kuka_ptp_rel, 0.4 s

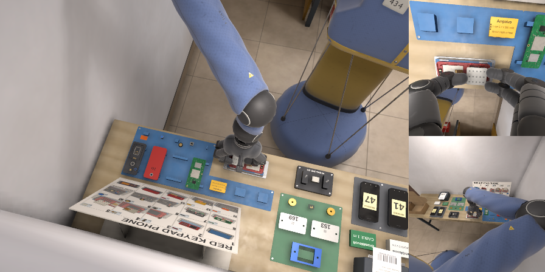R joints 114 44 -127 116 -66 6 -125, 684 -280 38, 0 -1 -100, 23 -97 1, 34, tips 0 -30 159, 15 27 160, -15 27 160. Torso joints 616. Base. Camera 1007 -214 1012, -33 -20 -92, -46 89 -3

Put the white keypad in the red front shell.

PTP_REL {A1 -0.84, A2 -0.27, A3 -0.10, A4 -1.01, A5 0.12, A6 0.81, A7 -0.69}
GRIP(19.0)
